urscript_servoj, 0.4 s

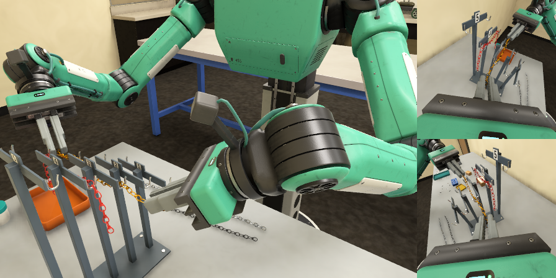R joints 47 21 -26 85 -104 74 -40, 728 -88 1088, 29 80 -52, 94 -34 0, 7. L joints 46 29 -23 84 -96 76 -45, 726 174 1093, 30 -80 -52, -94 -35 -1, 7. Torso joints 717. Base. Camera 932 425 1363, -69 -54 -49, -61 79 -2
servoj([0.8191, 0.3624, -0.4485, 1.4761, -1.8072, 1.2947, -0.6980]) # right
rq_move(238) # right
servoj([0.8055, 0.5017, -0.3993, 1.4659, -1.6750, 1.3282, -0.7882]) # left
rq_move(238) # left
set_torso([0.717])
set_base([0.000, 0.000, 0.0000])

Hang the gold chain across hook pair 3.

servoj([0.7659, 0.3076, -0.4694, 1.4464, -1.8529, 1.2297, -0.7369]) # right
rq_move(254) # right
servoj([0.7506, 0.4444, -0.4173, 1.4512, -1.7278, 1.2666, -0.8223]) # left
rq_move(255) # left
set_base([0.000, 0.000, -0.0001])
